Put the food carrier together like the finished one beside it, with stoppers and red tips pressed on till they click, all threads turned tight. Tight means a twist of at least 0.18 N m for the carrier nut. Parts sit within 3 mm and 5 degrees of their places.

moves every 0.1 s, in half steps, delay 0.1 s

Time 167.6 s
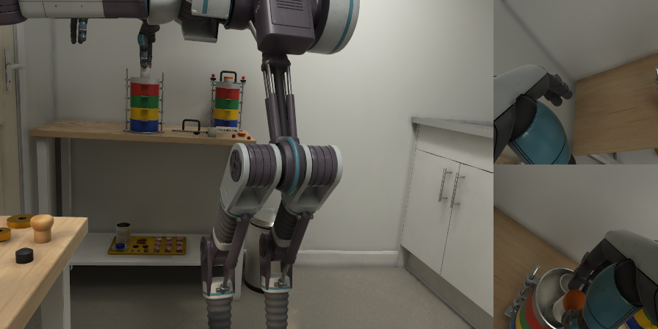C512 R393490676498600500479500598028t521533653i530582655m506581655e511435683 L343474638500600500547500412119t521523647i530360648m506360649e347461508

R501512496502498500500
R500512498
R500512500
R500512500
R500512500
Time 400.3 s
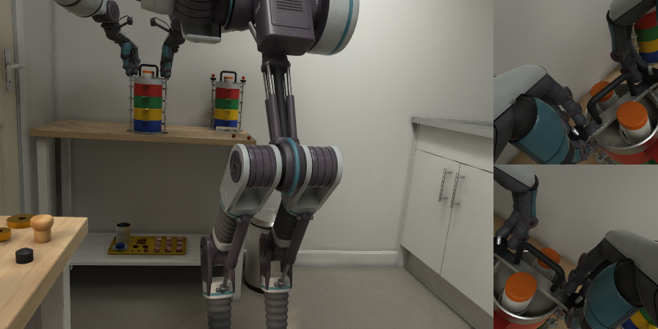C512 R413498686490599502475496597020t518536653i535575654m509579655e536426690 L376498684509600504482505402020t524461653i535419655m508423654e343424547

Rt503494500i499511500m500505500 Lt498506500i499495500m501492500
Rt502498500i499505500m500501500 Li499499499
Li500501500m500499501
hold
R500492500i500499500 L500492500m500501500
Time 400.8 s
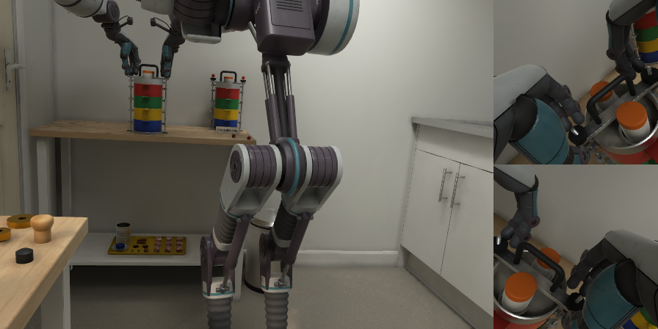C512 R414498686490599502475496597032t521532653i534584654m509584655e536426690 L376499684509600504482505402032t522468653i534416655m509415655e343424547

R500470500500502500500 L500470498500502500500m500501500
R502448500 L502448498
R502430498 L500432498
R502434498 L500436498
R500462500 L500460500
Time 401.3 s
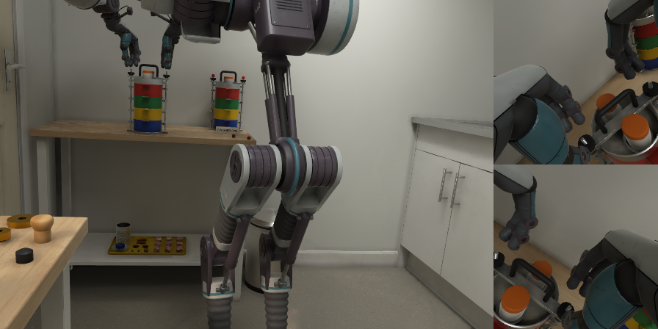C512 R414487686490599502476495597032t521532653i534584654m509584655e536421689 L376488684509599504481505402032t522468653i534416655m509416655e344422546

hold
hold
hold
hold
hold
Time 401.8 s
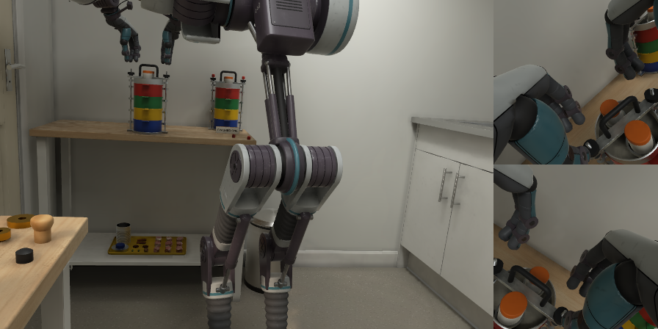C512 R414484686490599502476496597032t521532653i534584654m509584655e537419689 L376485684509599503481505402032t522468653i534416655m509416655e344421545

R500498498 L502498498
R500498498
L500500500
hold
hold
R520516501t500503500i500498500m500497500 L486508489500496502500
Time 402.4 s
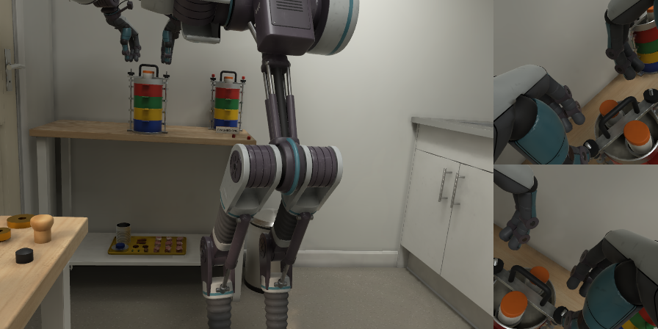C512 R414484686490599502476495597032t521532653i534584654m509584655e537419689 L376485684509600504481505402032t522468653i534416655m509416655e344421545

R544536504t500505500i500496500m500495500 L469518475497490503500
R569556505498500498500 L450530460497484503500
R583564506t501504499i500499500m500498499 L439536451497480503500
R591570506499500496500t501512497i499495499m500494498 L430544445497478505500
R593572505499500496500t501500500i500501500m500499500 L428544445496478507500
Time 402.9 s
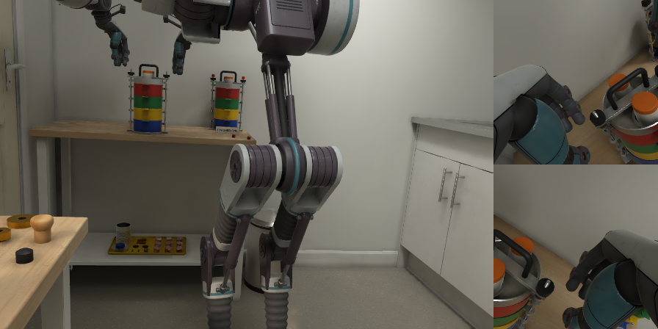C512 R429496687491600502476496597022t522537653i534580654m509579654e548423692 L365491675506600503493503400032t522468653i534416655m509416655e343426537

R593572507499500496500t500505499i500497499m500497499 L426542444496480507500
R593574507499500496500t499494502i501501501m500503501 L428544445495480505500
R591572506497500495500e575530503 L435550451497480505500
R591572504497500495500i500501501e576526499 L446556459497484505500
R591572506499500496500 L467556474497490503500
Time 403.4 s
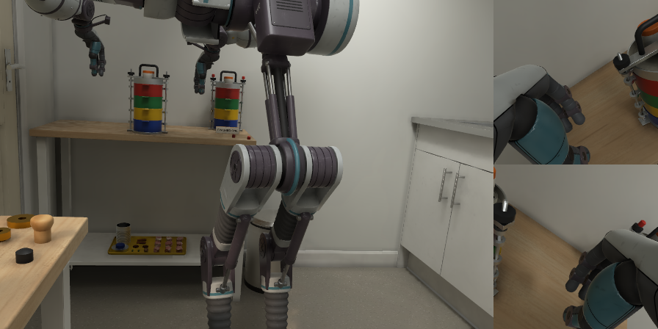C512 R453514688494600501476498597021t521538653i534579655m509579654e568432694 L347503661501600501511501401032t522468653i534416655m509416655e343441522

R591570506499500496500 L488544491
R593576507 L500532498
R593572507499500496500 L500508502500500502500
R591570506499500496500
R587568505e574530480
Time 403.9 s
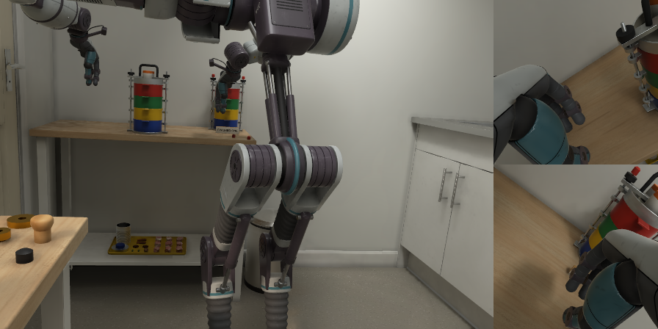C512 R477533689497600500475500597022t521537653i534579655m509579654e589442692 L344511659500600500514500401032t522468653i534416655m509416655e343445519

R565560504498500498500
R540550503
R516530502
hold
hold
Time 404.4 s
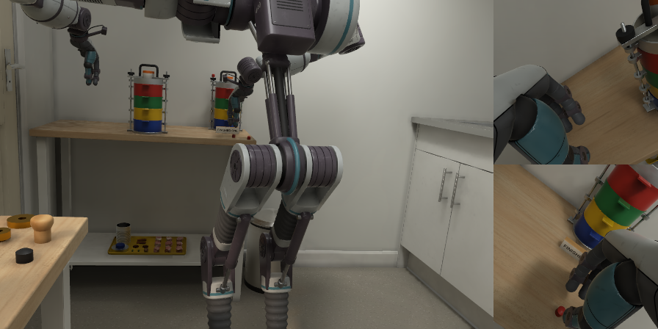C512 R489545690499600499475501597022t521537653i534579655m509579654e601448688 L344511659500600500514500401032t522468653i534416655m509416655e343444519

hold
R502514500
R502530500500502498500
R502542498
R500544500
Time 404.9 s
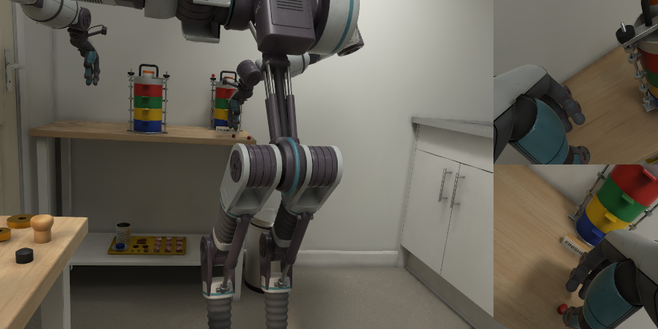C512 R489549690499600499476501597022t521537653i534579655m509579654e601450688 L344511659500600500514500401032t522468653i534416655m509416655e343444519

R500542498
R500532500
R500518498
R500506500
hold
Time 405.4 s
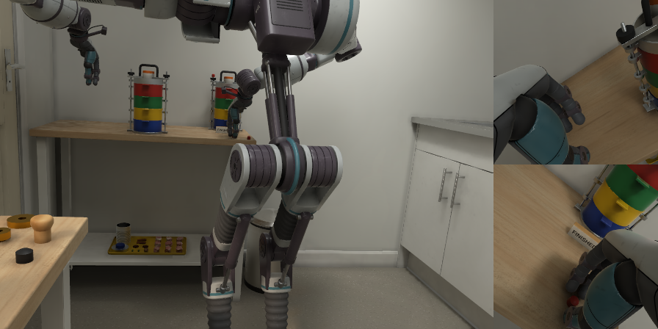C512 R489557690500600499476501597022t521537653i534579655m509579654e599456689 L344511659500600500514500401032t522468653i534416655m509416655e343444519

L500502500
hold
hold
R500502502
Rt501500500
hold
Rt501500499
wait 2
Rt500503500i500496500m500497500
R500502500i500495500m500495500
Ri500494500
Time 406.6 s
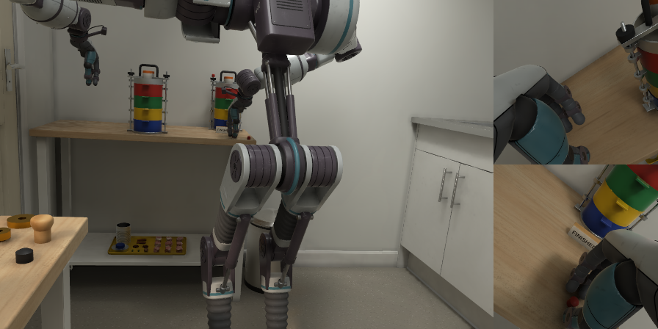C512 R489557690499600499476501597021t522537653i534578655m509579654e599456689 L344511659500600500514500401032t522468653i534416655m509416655e343444519

Rt500503501i500494500m500495500
Ri500494500m500495500
Rt499504500i500494499m500495500
Rt499506500i500493500m500495500
Ri500494500m500495500
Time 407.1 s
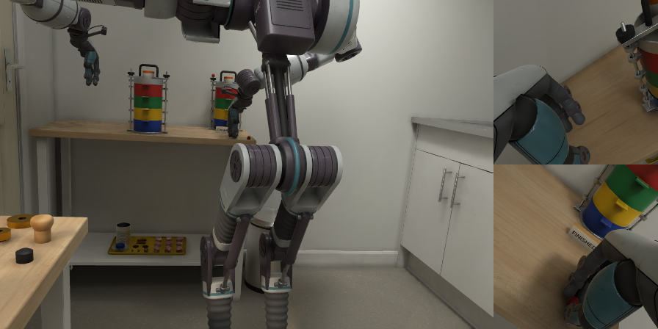C512 R489557690499600499476501597008t522542654i534569655m509570655e599456689 L344511659500600500514500401032t522468653i534416655m509416655e343444519

Rt500502500i500499500m500499500
Rt500506497i499498498m500498498
Rt501510496i498497497m500497497
Rt501513495i498494497m500495497
Rt501512497
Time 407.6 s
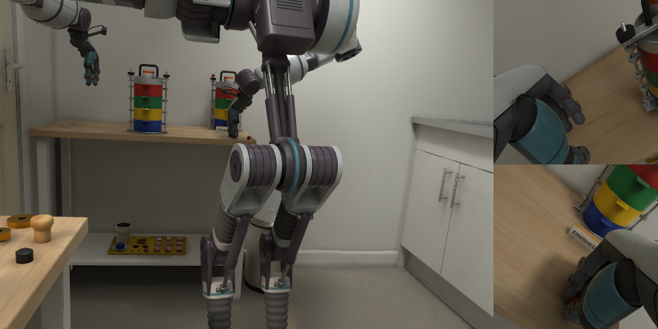C512 R489557690499600499476501597004t521543653i534568655m509569654e599456689 L344511659500600500514500401032t522468653i534416655m509416655e343444519

hold
hold
hold
R500500500
R500498500e495492503
